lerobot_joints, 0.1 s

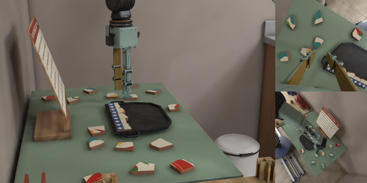R joints 2 43 100 2 38 -73, 815 -18 71, -2 2 -100, -94 34 2, 56. Torso joints 83. Base. Camera -219 1145 539, 61 -74 -30, -77 -63 -1
{"j1.pos": 1.7, "j2.pos": 42.6, "j3.pos": 100.5, "j4.pos": 1.6, "j5.pos": 37.9, "j6.pos": -73.1, "grip.pos": 32, "t1.pos": 82.7, "forward.pos": 0.0, "left.pos": 0.0, "turn_left.pos": 0.0}

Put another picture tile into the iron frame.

{"j1.pos": 5.3, "j2.pos": 44.8, "j3.pos": 95.4, "j4.pos": 0.2, "j5.pos": 40.0, "j6.pos": -79.0, "grip.pos": 32, "t1.pos": 82.7, "forward.pos": -0.2, "left.pos": 0.2, "turn_left.pos": 0.0}
